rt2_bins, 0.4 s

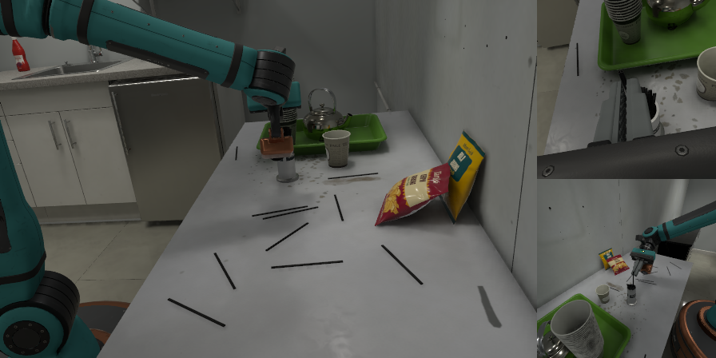R 403 495 184, -36 80 -49, 91 41 0, 3. Camera 857 -414 431, -44 81 -38, 89 44 -11

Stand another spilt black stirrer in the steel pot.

0 128 128 108 129 129 128 212
